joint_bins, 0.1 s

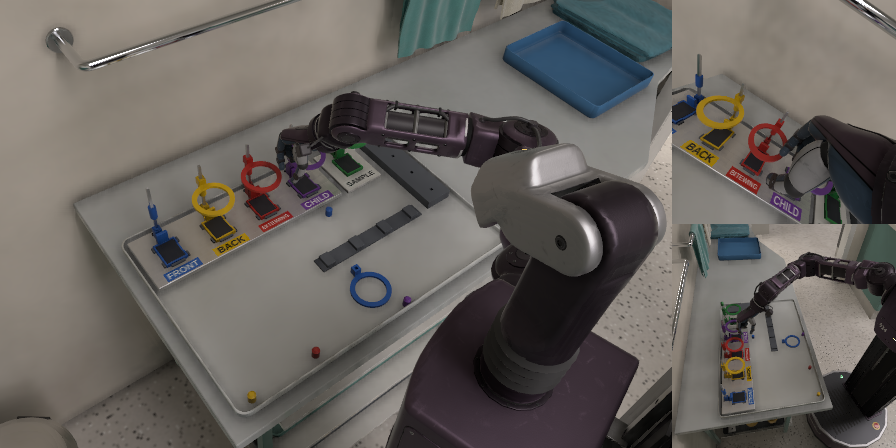R joints 56 66 -58 101 54 -60 56, 549 -307 908, 7 19 -98, 96 -28 1, 15, tips 13 20 104, 12 59 105, 5 36 62, -8 34 55, -18 33 50. Torso joints 634. Base. Camera 49 306 1684, 35 -55 -76, -80 -60 7

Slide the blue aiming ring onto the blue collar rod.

114 140 127 143 119 141 143 47 128 128 128 128 128 128 128 128 128 128 128 128 128 128 128 128 128 128 128
